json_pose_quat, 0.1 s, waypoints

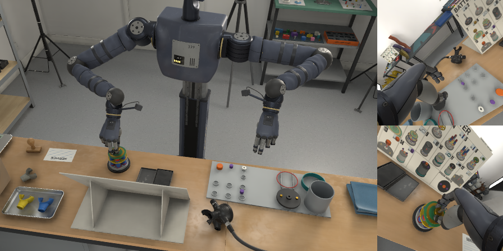R 491 -190 100, 0 0 -100, 99 12 0, 16, tips 14 31 124, 23 61 125, 7 62 124, -10 43 56, -22 42 51. L 440 379 234, 0 0 -100, -100 0 0, 31, tips 15 -24 125, 24 -70 126, 6 -70 125, -10 -40 66, -21 -39 59. Base. Camera 1375 335 1112, -73 -18 -66, -26 96 3
{"right": {"position": [0.491, -0.190, 0.100], "rotation": [0.001, -0.662, -0.750, -0.001], "gripper": 0.016, "thumb": [0.014, 0.031, 0.124], "index": [0.023, 0.061, 0.125], "middle": [0.007, 0.062, 0.124], "ring": [-0.010, 0.043, 0.056], "little": [-0.022, 0.042, 0.051]}, "left": {"position": [0.440, 0.379, 0.234], "rotation": [0.001, -0.706, 0.709, 0.000], "gripper": 0.031, "thumb": [0.015, -0.024, 0.125], "index": [0.024, -0.070, 0.126], "middle": [0.006, -0.070, 0.125], "ring": [-0.010, -0.040, 0.066], "little": [-0.021, -0.039, 0.059]}, "base": [0.000, 0.000, 0.000]}

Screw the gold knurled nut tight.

{"right": {"position": [0.492, -0.191, 0.099], "rotation": [0.000, -0.660, -0.751, -0.001], "gripper": 0.002, "thumb": [0.014, 0.035, 0.123], "index": [0.023, 0.060, 0.124], "middle": [0.006, 0.060, 0.124], "ring": [-0.010, 0.042, 0.056], "little": [-0.022, 0.041, 0.051]}, "left": {"position": [0.440, 0.380, 0.234], "gripper": 0.030, "ring": [-0.010, -0.041, 0.067]}}
